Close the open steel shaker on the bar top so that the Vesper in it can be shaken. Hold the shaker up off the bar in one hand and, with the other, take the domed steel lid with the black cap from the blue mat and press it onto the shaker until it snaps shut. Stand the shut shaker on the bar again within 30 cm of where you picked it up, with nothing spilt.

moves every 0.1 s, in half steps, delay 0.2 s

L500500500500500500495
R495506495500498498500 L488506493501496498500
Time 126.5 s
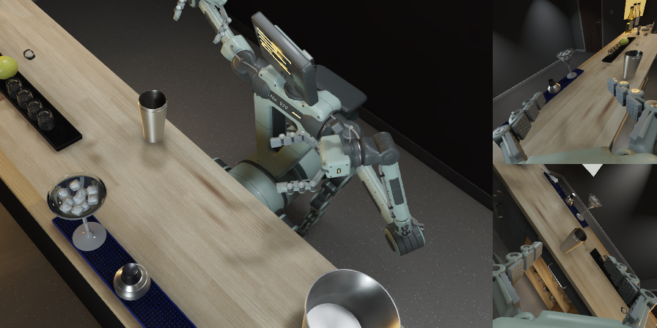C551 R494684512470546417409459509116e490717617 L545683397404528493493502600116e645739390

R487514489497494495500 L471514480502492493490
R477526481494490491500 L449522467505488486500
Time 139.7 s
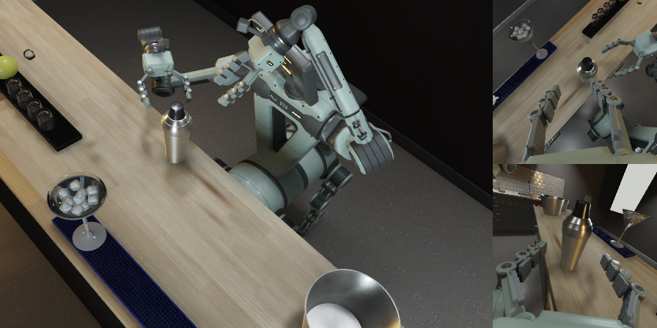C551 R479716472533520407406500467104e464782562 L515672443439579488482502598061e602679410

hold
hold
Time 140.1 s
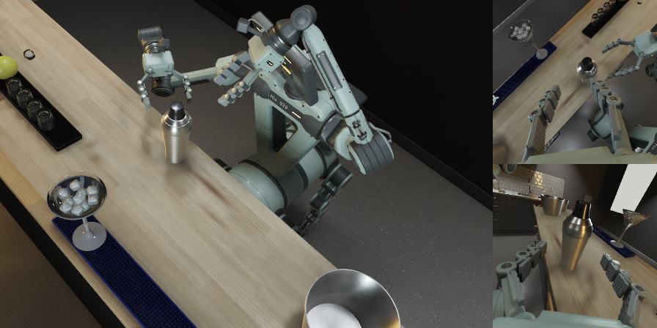C551 R479716472533520408406500467104e464782562 L515672443439579488482502598061e602679410

hold
hold
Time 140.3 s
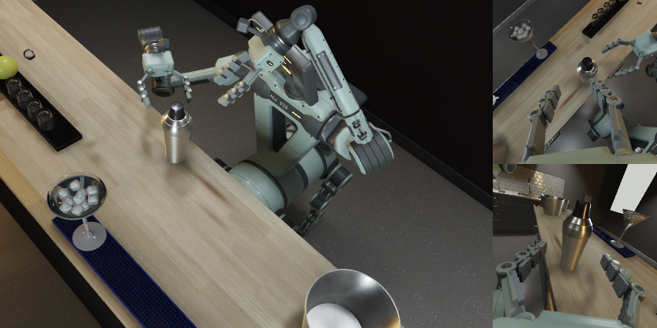C551 R479716472533520408406500467104e464782562 L515672443439579488482502598061e602679410

done
